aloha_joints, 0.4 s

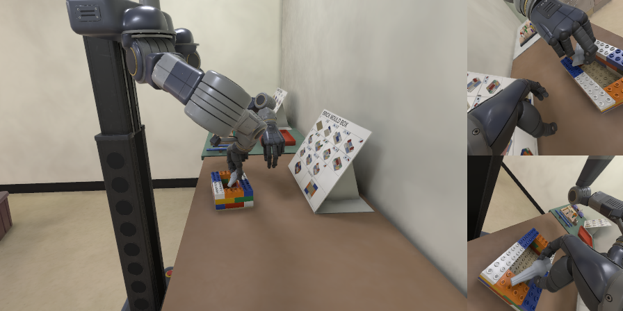R joints 50 73 -122 111 101 -37 -65, 276 -39 106, 1 14 -99, -34 93 12, 40, tips 15 14 124, 24 61 125, 6 77 125, -10 43 56, -22 42 50. L joints 51 34 -80 100 60 -77 -45, 402 61 107, 0 0 -100, -17 99 0, 59, tips 15 -10 124, 24 -83 125, 7 -84 125, -10 -40 66, -22 -39 59. Torso joints 638. Base. Camera 293 -917 465, -2 95 -32, 100 1 -3
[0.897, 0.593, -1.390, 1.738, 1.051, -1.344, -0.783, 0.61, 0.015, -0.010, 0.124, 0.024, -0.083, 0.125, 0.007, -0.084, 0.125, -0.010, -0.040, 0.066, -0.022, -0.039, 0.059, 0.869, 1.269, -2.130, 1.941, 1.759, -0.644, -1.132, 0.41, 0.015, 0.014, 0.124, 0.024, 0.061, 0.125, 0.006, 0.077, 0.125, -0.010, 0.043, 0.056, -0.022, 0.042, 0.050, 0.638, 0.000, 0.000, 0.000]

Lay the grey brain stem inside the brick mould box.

[0.897, 0.592, -1.391, 1.739, 1.050, -1.344, -0.783, 0.61, 0.014, -0.010, 0.124, 0.024, -0.083, 0.125, 0.007, -0.084, 0.125, -0.010, -0.040, 0.066, -0.021, -0.040, 0.059, 0.715, 1.228, -2.083, 1.891, 1.803, -0.731, -1.232, 0.25, 0.016, 0.031, 0.122, 0.023, 0.054, 0.124, 0.006, 0.068, 0.123, -0.010, 0.043, 0.056, -0.021, 0.041, 0.051, 0.638, 0.000, 0.000, 0.000]
